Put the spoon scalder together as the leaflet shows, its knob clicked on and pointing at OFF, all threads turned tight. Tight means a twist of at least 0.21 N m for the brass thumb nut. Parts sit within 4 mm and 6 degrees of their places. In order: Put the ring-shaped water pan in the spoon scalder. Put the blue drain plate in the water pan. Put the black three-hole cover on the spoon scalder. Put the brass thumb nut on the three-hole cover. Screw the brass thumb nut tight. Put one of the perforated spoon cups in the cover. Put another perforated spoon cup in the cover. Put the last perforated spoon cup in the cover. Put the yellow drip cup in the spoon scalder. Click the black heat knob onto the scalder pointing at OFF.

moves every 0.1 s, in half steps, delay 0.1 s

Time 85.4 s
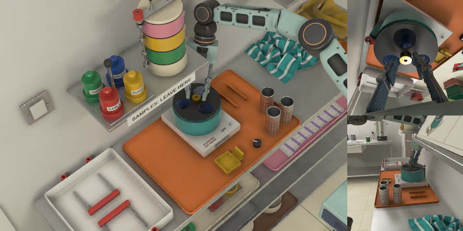C552 R491831526487591462599512493040e573756505

R500498500500500500500
hold
hold
R500498500503508499488
R501498498503522499500
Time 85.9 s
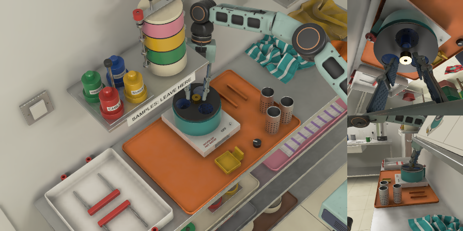C552 R490831526489591461599511498040e571757505

R504500498503554499500
R504500498500588500500
R502500497492608502500
R501500496483614503500
R501500496476614503497
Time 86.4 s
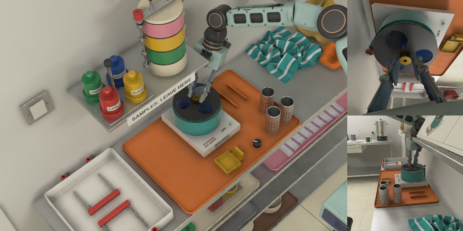C552 R492831526469592474581511442030e588741506

R499500494472612502500
R499500494473616504500
R497502493477612501500
R498500496484576502500
R498498499493528500500
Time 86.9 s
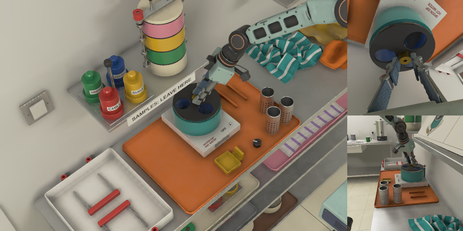C552 R492831525451587502487495401029e591719493

R498498499
hold
hold
hold
R498500499498492499511
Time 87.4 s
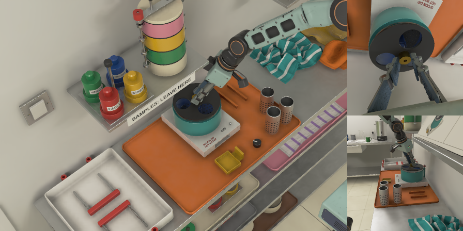C552 R492831524452587506474492404029e589717489

R498500499498480499500
R499500502502450497500
R500500507505420496500
R499500512508404496500
R499502509509400497500
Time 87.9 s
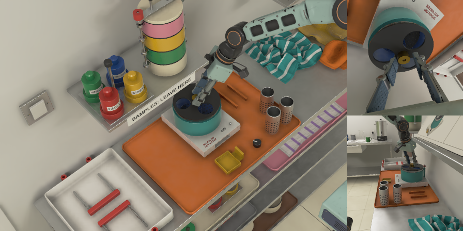C552 R492831525454589490509494401040e593726499

R495504504508402498500
R496504502507402500500
R498504503502414504500
R496504502498426503500
R498504503496438502500
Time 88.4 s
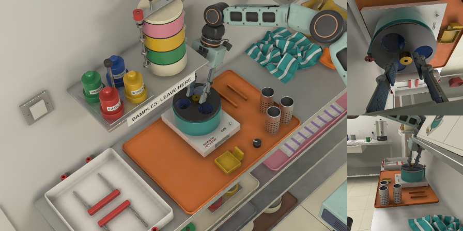C552 R491831526476590463583499445040e581750507

R497502501497464501500
hold
hold
hold
hold
